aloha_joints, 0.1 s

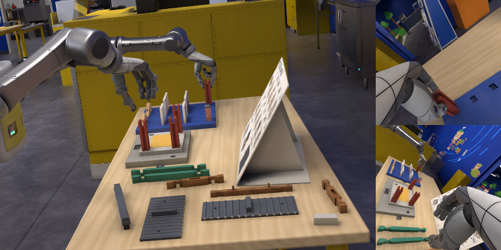R joints 43 89 -12 119 116 -60 -9, 556 -308 240, 16 23 -96, 55 79 28, 40, tips 14 23 134, 25 79 135, 6 79 136, -11 80 131. L joints 74 74 -70 74 87 -53 15, 775 520 87, 0 0 -100, -100 7 0, 5, tips 16 -34 134, 17 -63 135, 7 -48 76, -11 -44 67. Torso joints 526. Base. Camera 678 -1637 536, 0 96 -27, 99 -3 -11
[1.286, 1.287, -1.221, 1.288, 1.525, -0.918, 0.261, 0.05, 0.016, -0.034, 0.134, 0.017, -0.063, 0.135, 0.007, -0.048, 0.076, -0.011, -0.044, 0.067, 0.752, 1.546, -0.211, 2.082, 2.022, -1.053, -0.161, 0.38, 0.014, 0.023, 0.134, 0.025, 0.079, 0.135, 0.006, 0.079, 0.136, -0.011, 0.080, 0.131, 0.526, 0.000, 0.000, 0.000]

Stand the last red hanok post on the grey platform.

[1.309, 1.290, -1.211, 1.279, 1.534, -0.950, 0.251, 0.00, 0.019, -0.063, 0.123, 0.022, -0.035, 0.122, 0.007, -0.048, 0.074, -0.011, -0.044, 0.065, 0.752, 1.546, -0.211, 2.082, 2.022, -1.053, -0.161, 0.38, 0.014, 0.023, 0.135, 0.025, 0.079, 0.135, 0.006, 0.079, 0.136, -0.011, 0.080, 0.131, 0.526, 0.000, 0.000, 0.000]
